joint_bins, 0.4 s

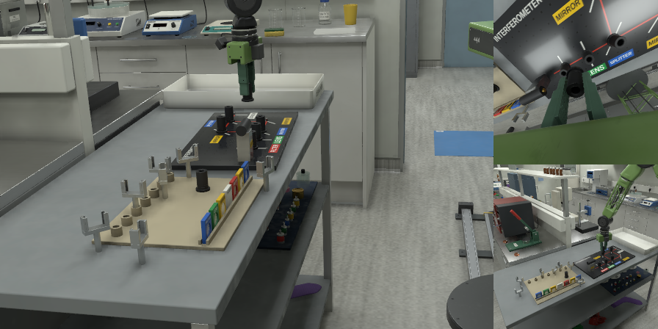R joints -2 48 108 1 23 34, 832 30 146, 0 0 -100, -54 -84 0, 23. Torso joints 849. Base. Camera 1025 1771 546, -10 -94 -32, -99 12 -6

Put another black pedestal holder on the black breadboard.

153 125 143 130 116 99 34 128 128 128 128
